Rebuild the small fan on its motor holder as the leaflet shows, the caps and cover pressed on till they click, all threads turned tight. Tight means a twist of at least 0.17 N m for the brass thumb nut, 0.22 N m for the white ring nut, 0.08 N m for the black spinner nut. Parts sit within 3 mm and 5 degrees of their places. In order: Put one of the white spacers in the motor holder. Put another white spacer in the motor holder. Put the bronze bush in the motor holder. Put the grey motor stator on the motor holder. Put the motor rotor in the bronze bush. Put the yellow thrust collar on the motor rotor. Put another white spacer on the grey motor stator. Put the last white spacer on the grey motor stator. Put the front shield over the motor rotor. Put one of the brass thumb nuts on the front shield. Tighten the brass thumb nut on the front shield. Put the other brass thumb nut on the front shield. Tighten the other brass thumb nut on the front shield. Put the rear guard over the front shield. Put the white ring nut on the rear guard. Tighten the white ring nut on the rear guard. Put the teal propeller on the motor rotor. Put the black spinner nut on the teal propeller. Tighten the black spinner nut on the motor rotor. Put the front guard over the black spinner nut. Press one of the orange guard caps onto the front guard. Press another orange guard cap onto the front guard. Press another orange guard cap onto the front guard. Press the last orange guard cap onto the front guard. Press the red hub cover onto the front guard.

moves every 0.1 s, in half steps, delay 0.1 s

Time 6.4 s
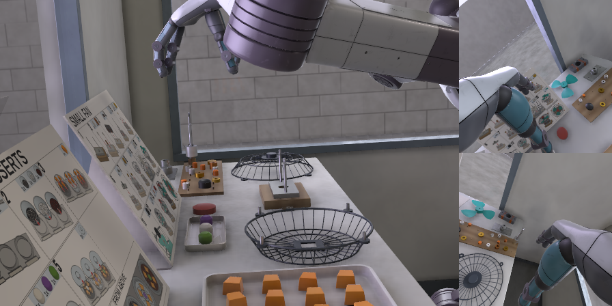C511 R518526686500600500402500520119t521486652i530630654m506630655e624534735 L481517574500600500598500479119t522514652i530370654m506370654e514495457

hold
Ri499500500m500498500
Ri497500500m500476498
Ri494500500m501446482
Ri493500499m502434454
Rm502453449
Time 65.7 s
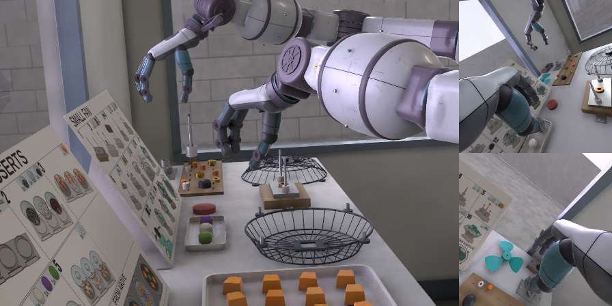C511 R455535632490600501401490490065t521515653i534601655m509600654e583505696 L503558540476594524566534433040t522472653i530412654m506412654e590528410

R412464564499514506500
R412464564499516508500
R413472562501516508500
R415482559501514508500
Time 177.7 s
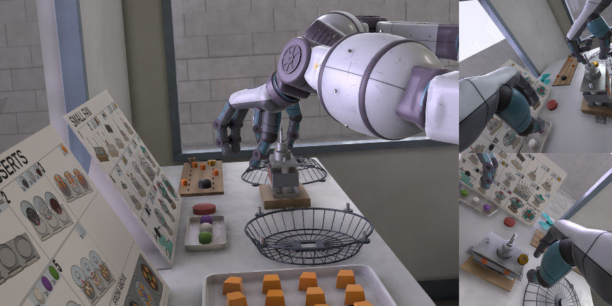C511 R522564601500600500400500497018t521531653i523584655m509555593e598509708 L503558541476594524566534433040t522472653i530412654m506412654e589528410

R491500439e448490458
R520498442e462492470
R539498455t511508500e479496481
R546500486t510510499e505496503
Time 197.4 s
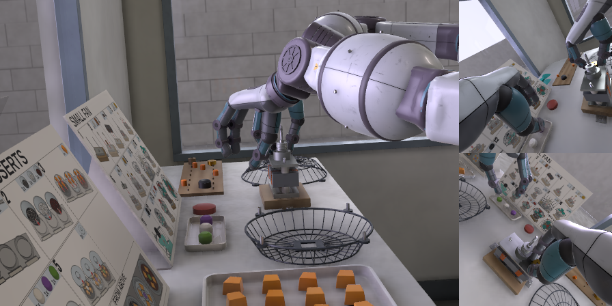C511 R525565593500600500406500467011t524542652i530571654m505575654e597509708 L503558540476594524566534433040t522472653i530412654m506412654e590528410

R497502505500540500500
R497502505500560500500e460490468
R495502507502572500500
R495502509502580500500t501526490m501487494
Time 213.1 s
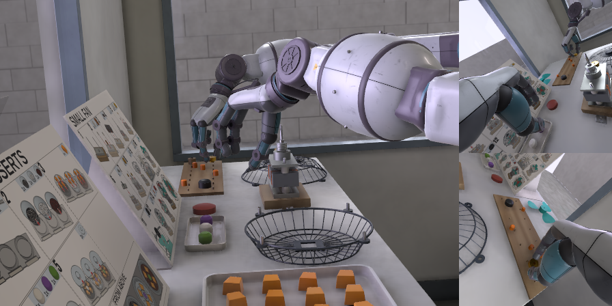C511 R481582671500600500429500429008t521537653i524577655m509554586e607522715 L503558541476594524566534433040t522472653i530412654m506412654e589528410

R500478500m500500496
hold
Rm500500496
hold
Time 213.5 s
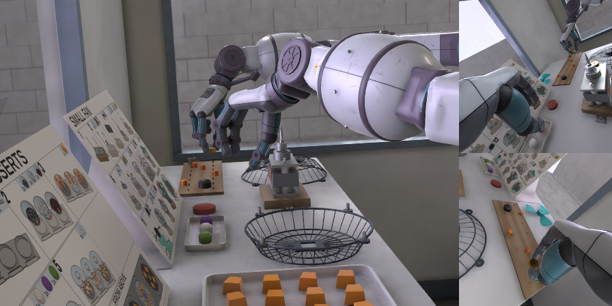C511 R481577671500600500429500430008t521537653i524576655m509554582e607521714 L503558540476594524566534433040t522472653i530412654m506412654e589528410

R502494500m500501498
R503468493e502482502
R507442481e507472503
R520436450500504500500e511470506
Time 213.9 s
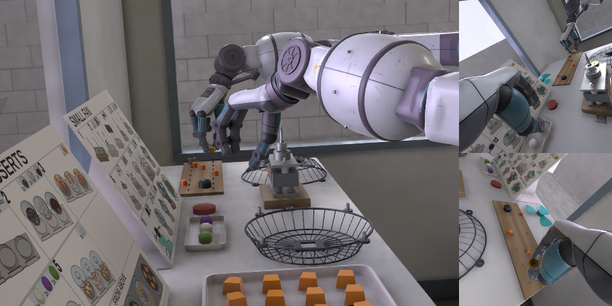C511 R481574671500600500429500430008t521537653i524577655m509555579e607518715 L503558541476594524566534433040t522472653i530412654m506412654e589529410

R535450419500506500500e514478508
R541462399502508500500e515478507
R543462395500506500500
R544464393500506500500
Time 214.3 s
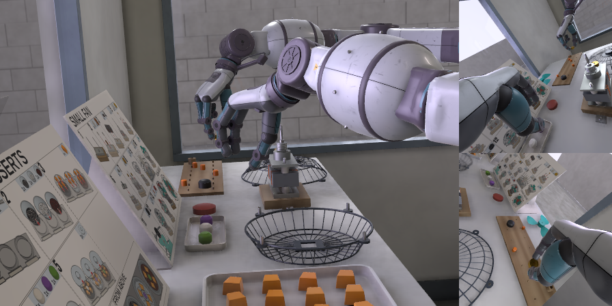C511 R488564655500600501426501433008t521537653i524576655m509555579e610513716 L503558541476594524566534433040t522472653i530412654m506412654e590528410

R545466395498508500500
R545464395498508502500e495482497
R545464395498508502500e491476493
R545466395500506500500e484476491
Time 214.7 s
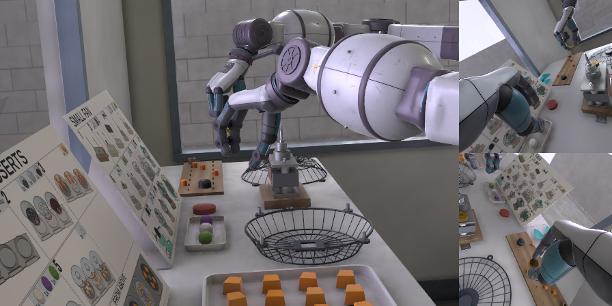C511 R497557634499600501423500437008t521537653i524576655m509555579e610510716 L503558541476594524566534433040t522472653i530412654m506412654e589529410

R544462393500506500500e477474484 Le500496500
R545464395500506500500e473478482
R543462395498508500500e468472477
R545468397498508500500e463472472
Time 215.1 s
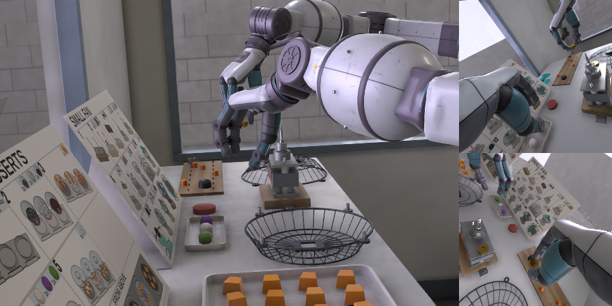C511 R506549613499600501420500440008t521537653i524576655m509555579e604505712 L503558541476594524566534433040t522472653i530412654m506412654e589528410

R545464395498508500500t503513496m500501500e458468467
R545464395500506500500e453466461
R544466393500506500500e448468456
R545472395500506500500e447462450
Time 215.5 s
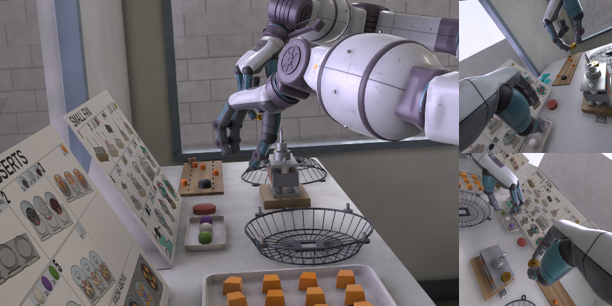C511 R516543592499600501417499445008t524537653i524576655m509556579e595498705 L503558541476594524566534433040t522472653i530412654m506412654e589528410

R543488399500506500500t499513497
R535516419500506502500
R524552441
R513574469498502500500
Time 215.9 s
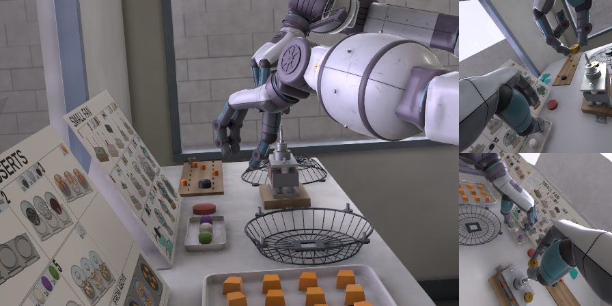C511 R523541575498600501414499448009t523537653i524576655m509556579e587494697 L503558540476594524566534433040t522472653i530412654m506412654e589528410

R504578489e487534498
R502574500e496528501
R502560500
R502538500
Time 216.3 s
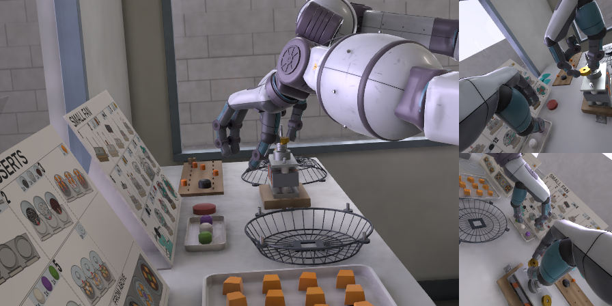C511 R525557571498600501414499449009t523537653i524576655m509556579e584501695 L503558541476594524566534433040t522472653i530412654m506412654e589528410

hold
hold
hold
R498502500500500498500
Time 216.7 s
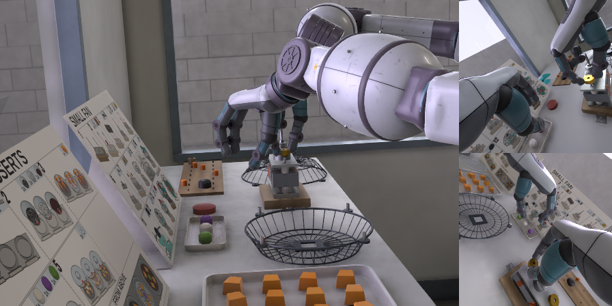C511 R525560571498600500414498449009t523537653i524576655m509556579e584503696 L503558541476594524566534433040t522472653i530412654m506412654e589528410

R496508503499500496500
R496512503499500496500
R500510502
R502506500
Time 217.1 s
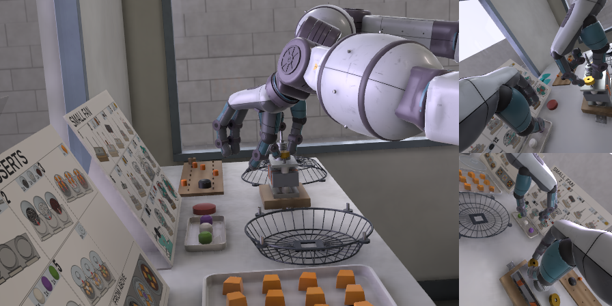C511 R525562572500600500414500449009t523537653i524576655m509556579e583504696 L503558541476594524566534433040t522472653i530412654m506412654e589528410

hold
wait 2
R500504500
R500508500
R500508500
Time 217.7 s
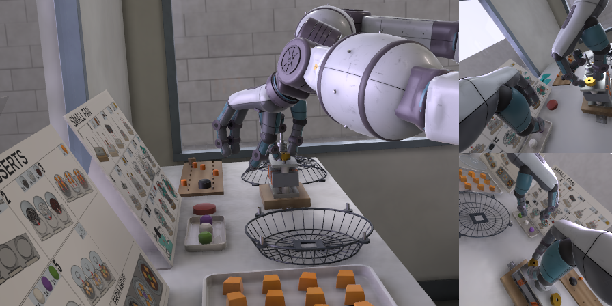C511 R525563572500600500414500449009t523537653i524576655m509556579e583504696 L503558541476594524566534433040t522472653i530412654m506412654e589528410

hold
hold
R500502500500528500500
R500502502500556500500e472490468
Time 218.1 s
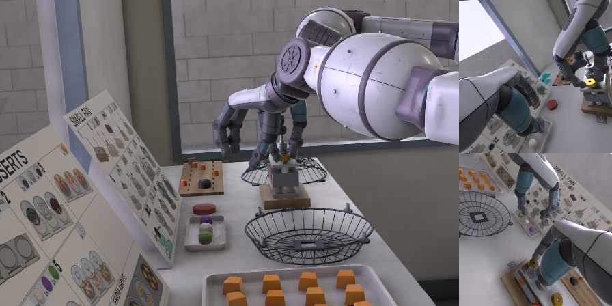C511 R525564572500600500414500450009t523537653i524576655m509556579e583504695 L503558541476594524566534433040t522472653i530412654m506412654e589528410

R502500500502570500500t499513496
R502500500502568500500e460480454
R500500500502546502500
hold
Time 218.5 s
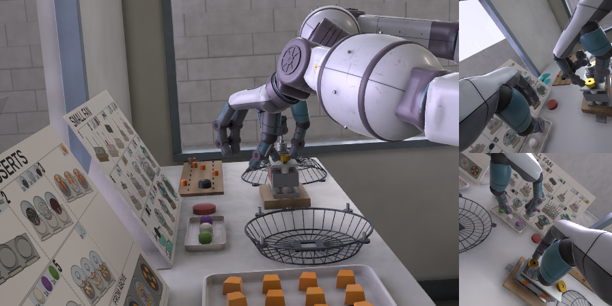C511 R525564572501600500400501492009t521537653i524576655m509556579e576502687 L503558540476594524566534433040t522472653i530412654m506412654e589528410

hold
hold
hold
Rt501507498i501493498
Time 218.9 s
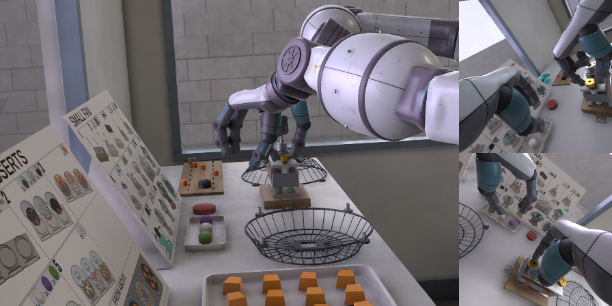C511 R525564572500600501400500496009t521537653i524576655m509556579e575501686 L503558541476594524566534433040t522472653i530412654m506412654e589528410

R500500502t500501500i500501500
Rt500499500
hold
Rt500499500i500501500
Rt500499500
Rt500495500i499505500m500500501
Ri499506500m500499506
Rt501496500m500498509
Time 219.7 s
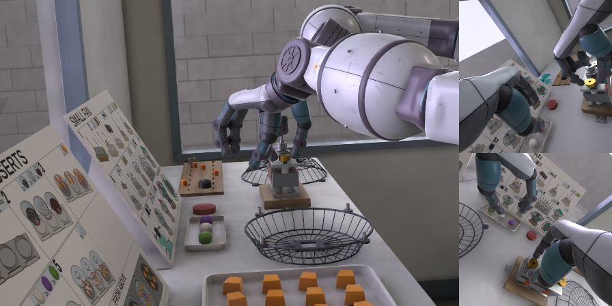C511 R525564572500600501400500496016t520533653i523581655m509556580e576501687 L503558541476594524566534433040t522472653i530412654m506412654e589528410

Rt501499501m500498509
R500500498m500500506
R501498496m500500503
Rm500500503
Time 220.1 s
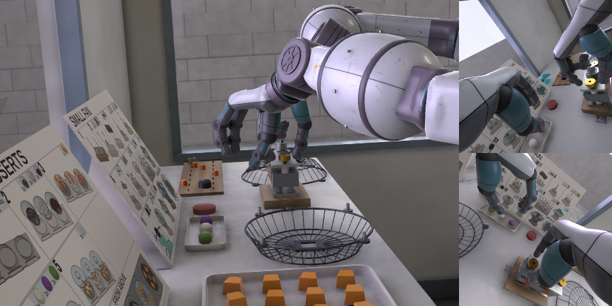C511 R525564572500600501400500496019t521531654i523585655m509554590e575501686 L503558541476594524566534433040t522472653i530412654m506412654e589528410

R502498498m500500503
hold
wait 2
R499500520
R496500533
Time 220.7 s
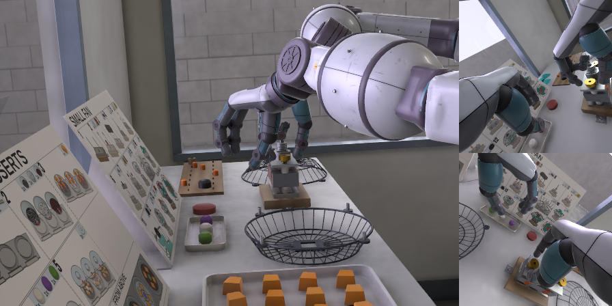C511 R525564571500600501400500496019t521531654i523585655m509554593e576501687 L503558541476594524566534433040t522472653i530412654m506412654e590528410

R481500520
R467500485
R471500450e464490457
R491502437500500500500
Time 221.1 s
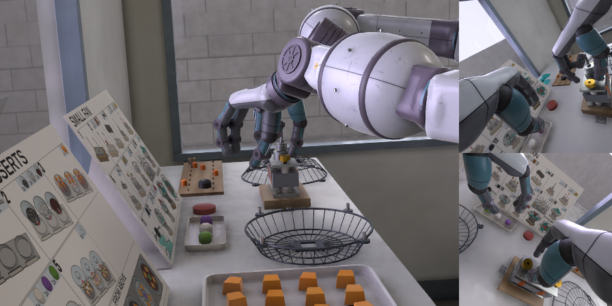C511 R521563573500600501400500496023t518526654i523585655m509554593e575502686 L503558541476594524566534433040t522472653i530412654m506412654e589528410

R518500438t507508499
R535502457t506512498
R547500492t502504499
R547500524t499500500e521494529
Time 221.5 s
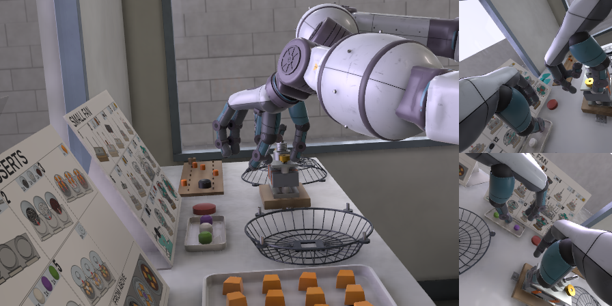C511 R524564563500600501400500496018t522531653i523585655m509554593e570501679 L503558540476594524566534433040t522472653i530412654m506412654e590528410

R531498549
R508500559
R479502556i499500500
R461504547i499493499
